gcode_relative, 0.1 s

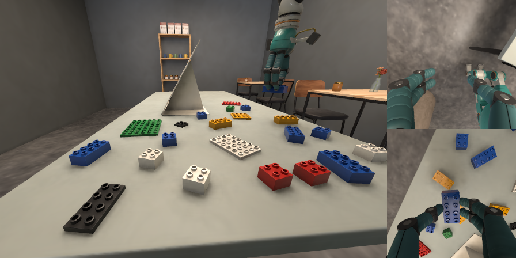R 501 -478 123, 0 -1 -100, -28 96 -1, 27, tips 0 -23 145, 12 21 147, -12 21 147. L 330 391 195, 0 0 -100, 0 -100 0, 60, tips 0 39 145, 12 -38 147, -12 -38 147. Base. Camera 171 -39 151, 85 -39 -35, -42 -91 0

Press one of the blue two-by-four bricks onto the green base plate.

T1 G91 G1 X0.0 Y-0.1 Z1.0 A0.0 B0.0 C0.0 S12.2
